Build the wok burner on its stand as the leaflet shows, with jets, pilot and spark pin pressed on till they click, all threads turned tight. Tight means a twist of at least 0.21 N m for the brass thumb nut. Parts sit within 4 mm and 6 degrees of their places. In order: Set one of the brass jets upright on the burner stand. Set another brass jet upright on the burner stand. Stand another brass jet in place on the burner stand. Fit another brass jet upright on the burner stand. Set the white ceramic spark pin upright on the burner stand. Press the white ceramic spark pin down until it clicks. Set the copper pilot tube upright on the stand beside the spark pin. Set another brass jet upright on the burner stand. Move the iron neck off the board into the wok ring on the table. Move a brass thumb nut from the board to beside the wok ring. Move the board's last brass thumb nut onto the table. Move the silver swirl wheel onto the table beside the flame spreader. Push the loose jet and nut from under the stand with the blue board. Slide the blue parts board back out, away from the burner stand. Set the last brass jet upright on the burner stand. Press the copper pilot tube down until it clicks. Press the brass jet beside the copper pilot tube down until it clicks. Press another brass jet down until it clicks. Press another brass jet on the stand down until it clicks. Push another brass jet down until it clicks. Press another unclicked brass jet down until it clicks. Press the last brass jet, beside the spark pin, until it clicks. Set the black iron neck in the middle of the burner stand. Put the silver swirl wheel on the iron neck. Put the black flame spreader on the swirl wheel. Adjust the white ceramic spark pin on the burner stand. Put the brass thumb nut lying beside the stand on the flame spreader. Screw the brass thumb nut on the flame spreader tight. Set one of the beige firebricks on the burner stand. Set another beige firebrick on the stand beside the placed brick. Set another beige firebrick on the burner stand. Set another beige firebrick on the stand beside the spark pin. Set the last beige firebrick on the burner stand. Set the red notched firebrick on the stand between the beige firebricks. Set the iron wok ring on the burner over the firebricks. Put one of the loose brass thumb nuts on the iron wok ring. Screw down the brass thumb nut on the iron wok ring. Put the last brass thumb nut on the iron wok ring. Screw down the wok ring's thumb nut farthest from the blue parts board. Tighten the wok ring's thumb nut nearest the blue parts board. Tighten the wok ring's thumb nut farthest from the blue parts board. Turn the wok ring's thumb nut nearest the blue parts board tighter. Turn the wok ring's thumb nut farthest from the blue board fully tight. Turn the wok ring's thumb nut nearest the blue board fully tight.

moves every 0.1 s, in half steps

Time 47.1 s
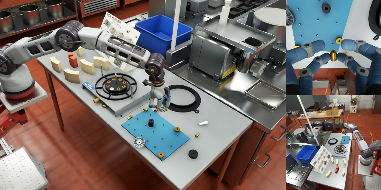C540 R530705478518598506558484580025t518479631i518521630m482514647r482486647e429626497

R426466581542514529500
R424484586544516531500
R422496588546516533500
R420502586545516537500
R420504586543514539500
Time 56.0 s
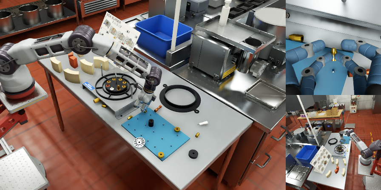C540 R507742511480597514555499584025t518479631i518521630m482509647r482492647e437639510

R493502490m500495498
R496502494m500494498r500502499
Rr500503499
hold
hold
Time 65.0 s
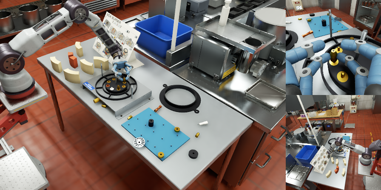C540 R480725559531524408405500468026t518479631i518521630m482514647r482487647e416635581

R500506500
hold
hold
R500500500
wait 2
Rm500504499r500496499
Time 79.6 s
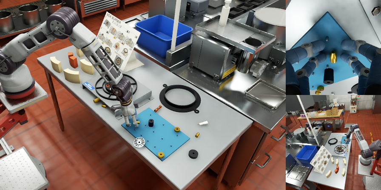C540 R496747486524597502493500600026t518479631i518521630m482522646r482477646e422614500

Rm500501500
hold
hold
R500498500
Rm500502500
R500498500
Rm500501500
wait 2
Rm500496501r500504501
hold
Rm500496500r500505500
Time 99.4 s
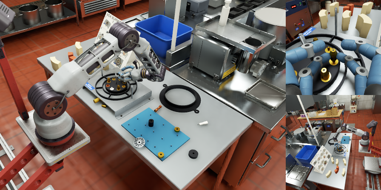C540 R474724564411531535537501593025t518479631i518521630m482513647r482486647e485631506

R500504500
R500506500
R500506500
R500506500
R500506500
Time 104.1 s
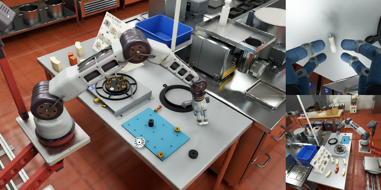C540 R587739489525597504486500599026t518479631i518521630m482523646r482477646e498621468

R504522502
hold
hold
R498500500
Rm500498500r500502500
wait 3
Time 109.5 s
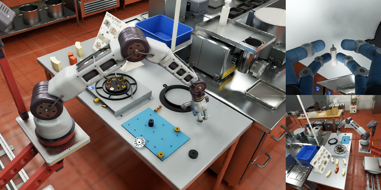C540 R585733487526596507474500597026t518479631i518521630m482512647r482488647e496618465

R498376500500498500500
R492372505498496498500
R481378511492490497500
R454394523481478493500
R424418533471468488500
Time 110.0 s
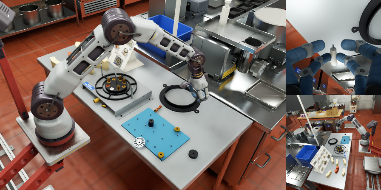C540 R578702490530596501463511592026t518479631i518521630m482512647r482488647e482600465

R399450545463456483500
R387480552459450481500
R382498554455448483500
R380500555451448485500
R380502557447450490500
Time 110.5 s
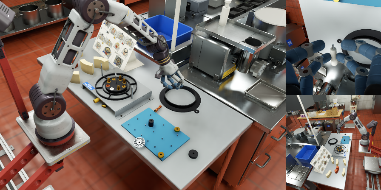C540 R547697503548586482432550554026t518479631i518521630m482512647r482488647e458585474

R382502556445452492500
R382502554441454494500
R382502554441458494500
R382502554440460496500
R382502554438462500500
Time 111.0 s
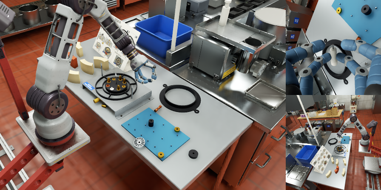C540 R515697517565567463426567492026t518479631i518521630m482512647r482488647e442583489

R382504554436464502500
R380506555434468505500
R380504555432472507500
R382504554432476507500
R381504552432478509500
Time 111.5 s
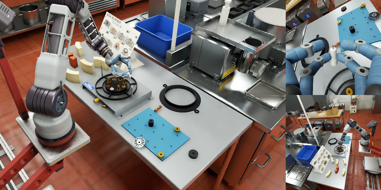C540 R484697531575542449434541437026t518479631i518521630m482512647r482488647e426592510

R381508552433482511500
R391526550435486511500
R409548542445490510500
R446578524466494506500
R480596507
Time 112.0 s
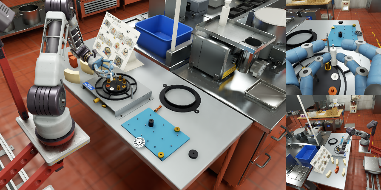C540 R461709541579522443441502419026t518479631i518521630m482512647r482488647e411611530

R500582500498502500500
R502554498
R502526500
R502508500
hold
R500500500
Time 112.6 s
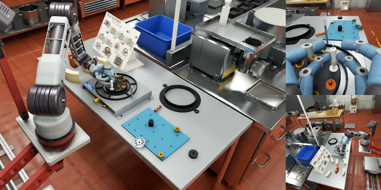C540 R461719541578522442440502420026t518479631i518521630m482512647r482488647e411621537

hold
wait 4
R498504504498498500500
R498508506498498498500
R500508504
R500506502
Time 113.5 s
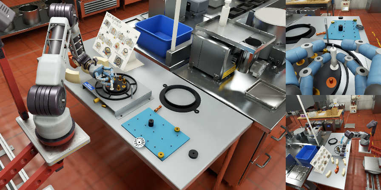C540 R461720542579520442441502420026t518479631i518521630m482512647r482488647e411622538

R500504500
R500506500
R500506500
R500508500
R500508500
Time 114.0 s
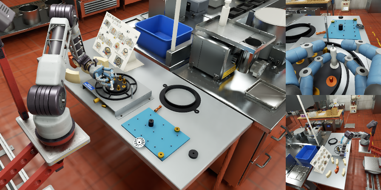C540 R461721542579520442441502420026t518479631i518521630m482512647r482488647e411624538

R500508500
hold
hold
hold
R500508500
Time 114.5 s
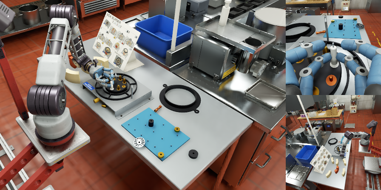C540 R461722542579520442441502420025t518479631i518521630m482512647r482489646e411624539

R500510500498500500500
R500510500
hold
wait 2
Rm500504499r500496499
hold
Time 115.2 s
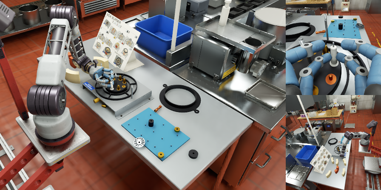C540 R461723542579520442441502420026t518479631i518521630m482513646r482489646e411625539

hold
Rm500504499r500496499
Rm500506500r500496499
Rm500506501r500495500
Rr500493501
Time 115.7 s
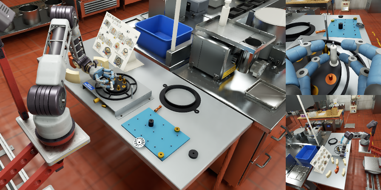C540 R461723542579520442441502420026t518479631i518521630m482520645r482483644e411625539

Rr500491502
Rr500491502
Rr500492502
R500500500
Rr500500501
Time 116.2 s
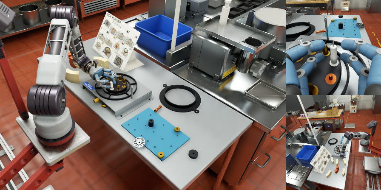C540 R461724542579520442441502419025t518479631i518521630m482522646r482473647e411625539

Rr500506500
Rr500507499
Rr500509498
Rr500507498
Rr500505498
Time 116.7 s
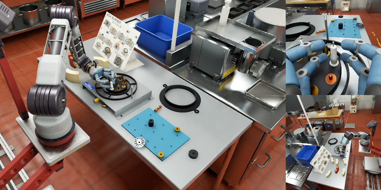C540 R461723542579520442441502419025t518479631i518521630m482522646r482480646e411625539

Rr500500499
Rr500495500
R500496500r500493501
R500488498r500491502
R502476498
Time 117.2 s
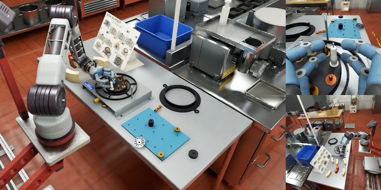C540 R461722542579520442441502419026t518479631i518521630m482522646r482477646e411624539

R502466496r500499501
R500464496r500502500
R500468498r500504500
R500478498
Rm500501500
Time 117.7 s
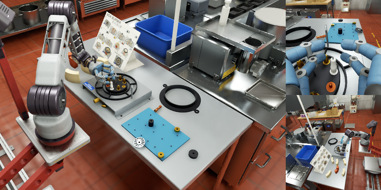C540 R461714541579520442441502419025t518479631i518521630m482522646r482477647e411618535

hold
hold
Rm500496501r500504501
Rm500496501
hold
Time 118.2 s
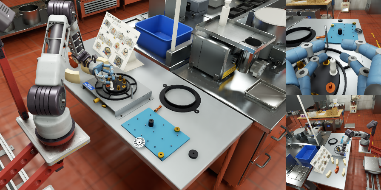C540 R461714541579520442441501419025t518479631i518521630m482520647r482480648e411618535

Rm500496501r500504501
Rm500496501r500505500
Rm500496500r500505500
Rm500494499r500506499
Rm500494499r500506499
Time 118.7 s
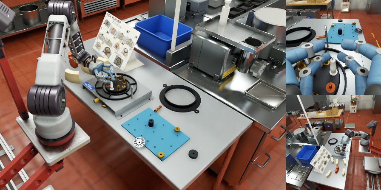C540 R461714541579520442441501419025t518479631i518521630m482514647r482487648e411618535

Rm500494499r500506499
Rm500495499
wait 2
Rr500502499
R500502500
R502504502m500498500r500503498
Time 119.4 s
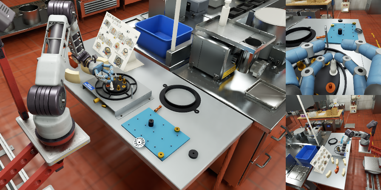C540 R461714541579520442441502419025t518479631i518521630m482509647r482491647e411618535

R502506502r500504498
R500508500m500497500
R500512500m500496499
R502514500m500495498r500503500
R502516500r500502500
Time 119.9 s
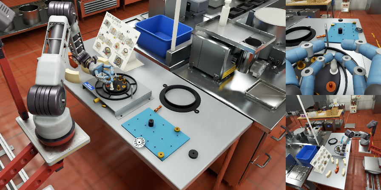C540 R462716541579520442441502419025t518479631i518521630m482509647r482492646e411620536

R502518502r500502501
R502514502
R502516500
hold
hold
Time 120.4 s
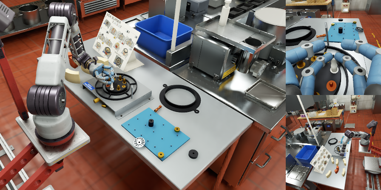C540 R462717541579519442441502419025t518479631i518521630m482509647r482491648e411621537

R502500500
R502478500
R502442500
R502410500504502498500m500496499
R514410497526508492500m500498499
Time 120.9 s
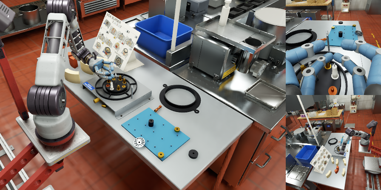C540 R462706541579520442440503420025t518479631i518521630m482506646r482493648e411612531

R530430494547516483500
R541460491562524476500
R547486489570530473500
R549496489572534473500
R549498491570538471500
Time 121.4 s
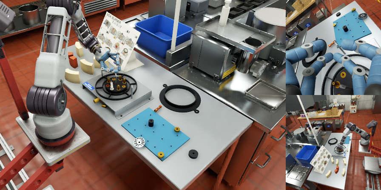C540 R471697539572536441432549446025t518479631i518521630m482506646r482493648e420599519

R549498491568542471500
R549498489566546473500
R549496489564550473500
R549498491560552472500
R549498491558556472500
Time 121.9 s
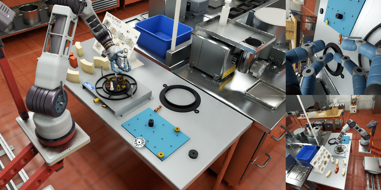C540 R485697536558558442444579523025t518479631i518521630m482506646r482493648e430593510

R551498488556558474500
R551498488552562474500
R549498489548564475500
R549500489546566475500
R551498488544568475500
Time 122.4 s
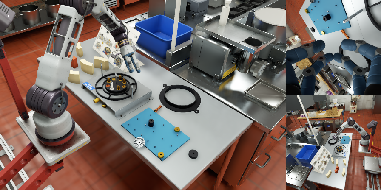C540 R498697533540574445493562578025t518479631i518521630m482506646r482493648e440591503

R551500488539572477500
R549498489535574480500
R549500491531576480500
R551498488529576480500
R551500488525578480500
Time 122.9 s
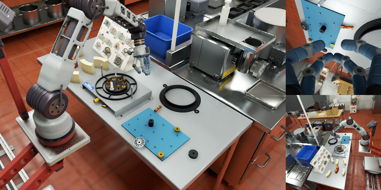C540 R511697531519585450559531575025t518479631i518521630m482506646r482493648e451593499

R549498487521580481500
R551500488515582483500
R551498488513582485500
R551502488509582485500
R549502489503584486500
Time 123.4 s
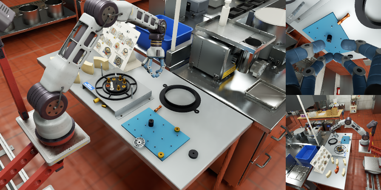C540 R523697528499590456597512522025t518479631i518521630m482506646r482493648e464600497

R551510490499584488500
R551522488495582490500
R545556489493570492500
R535592491493556492500
R520616495496534496500
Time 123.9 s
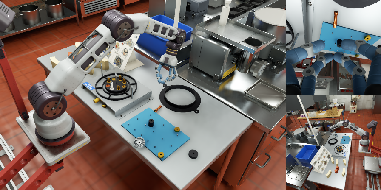C540 R536708525477590463586501448025t518479631i518521630m482506646r482493648e480616497

R506624496498514498500
R498624498
R496612496
R493584492
R493552490
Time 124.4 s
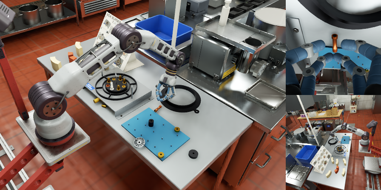C540 R536738524475590463582500443025t518479631i518521630m482506646r482493648e488631501

R495522492
hold
R500498500
hold
Rm500504500r500496500
hold
